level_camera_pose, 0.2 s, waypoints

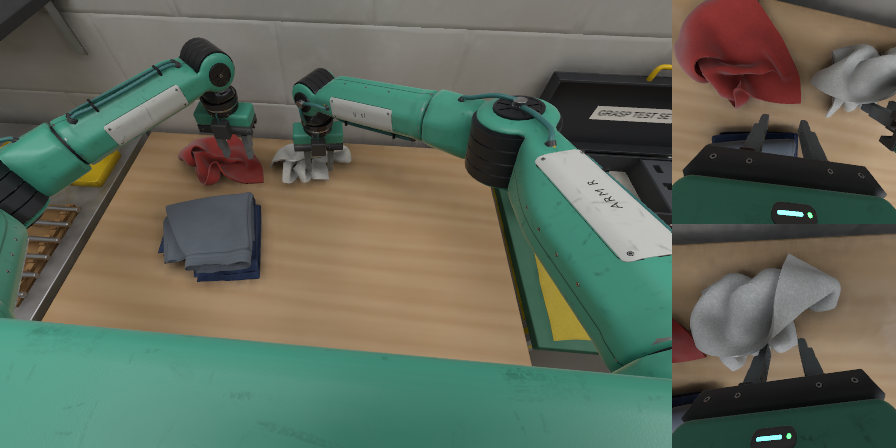R -41 594 556, -1 100 0, 100 1 6, 41. L -225 527 536, 0 100 0, 100 0 -9, 44. Base. Head 5 57. Camera 1438, 0 84 54, 100 0 0
R490649389499600500600501506041 L444632384500600500600500491044 B500500500 E500500

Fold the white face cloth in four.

R490652389500600500600500506041
